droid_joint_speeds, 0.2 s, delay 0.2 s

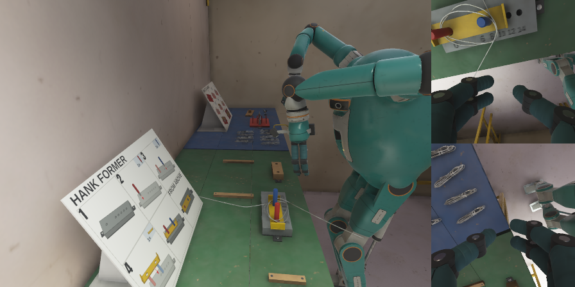R joints 134 80 -123 140 -76 61 92, 300 -222 190, 0 0 -100, -94 34 0, 16, tips 0 -17 145, 12 16 147, -12 16 147. L joints 65 96 -60 115 -81 88 -70, 343 408 152, -15 6 -99, -28 -96 -1, 22, tips 0 20 146, 12 -19 147, -12 -19 146. Torso joints 478. Base. Camera 488 1163 494, 14 -93 -33, -99 -14 -3

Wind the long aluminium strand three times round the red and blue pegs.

[0.01, 0.01, 0.00, 0.01, 0.00, 0.00, 0.00, 0.87, 0.000, 0.000, 0.000, 0.000, 0.000, 0.000, 0.000, 0.000, 0.000, 0.40, -0.24, -0.17, 0.00, -0.07, -0.06, 0.33, 0.82, 0.000, 0.000, 0.000, 0.000, 0.000, 0.000, 0.000, 0.000, 0.000, -0.001, 0.000, 0.000, 0.00]
